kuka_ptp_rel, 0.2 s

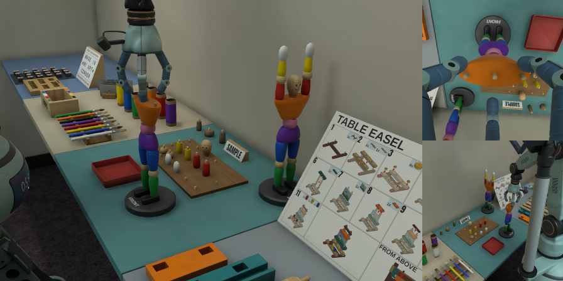R joints 2 3 121 0 50 -86, 365 -10 308, -1 0 -100, 10 100 0, 70, tips 0 -43 147, 37 21 147, -38 22 147. Torso joints 287. Base. Camera 318 -963 593, 20 90 -40, 98 -20 2

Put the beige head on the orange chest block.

PTP_REL {A1 -1.24, A2 -0.42, A3 -2.61, A4 -0.20, A5 3.03, A6 1.36}
GRIP(59.3)
SET_thumb({thumb_x 0.0, thumb_y 5.5, thumb_z 0.0})
SET_index({index_x -4.2, index_y -3.8, index_z 0.0})
SET_middle({middle_x 5.2, middle_y -3.1, middle_z -0.4})
